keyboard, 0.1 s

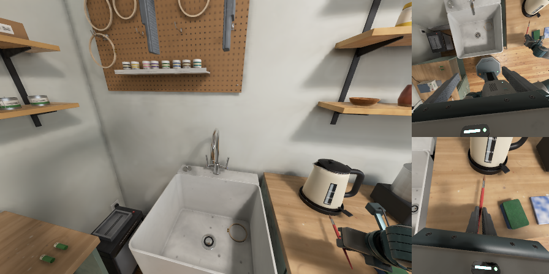R 474 521 298, 23 83 51, 91 1 -41, 10. L -32 -63 296, 0 100 0, 98 0 -22, 128. Head 13 22. Camera 1458, 0 37 93, 100 0 0

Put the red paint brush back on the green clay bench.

R> d1 f8 x10
